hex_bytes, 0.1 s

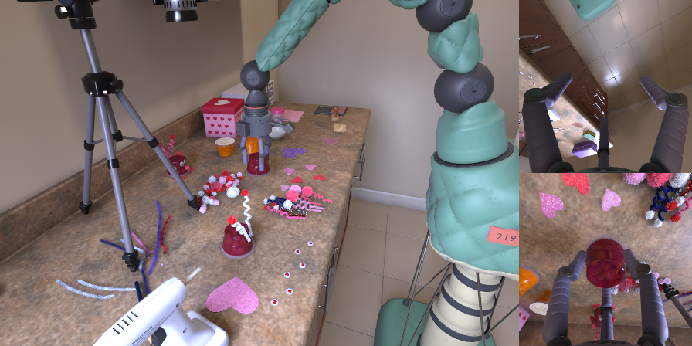R -19 405 805, -1 100 0, 29 0 -96, 62. L 408 191 251, 0 100 0, 93 0 -38, 102. Camera 482, -2 48 87, 100 4 0

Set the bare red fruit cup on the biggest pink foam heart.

7FA9267F280480B7F36DC800800800800800800000
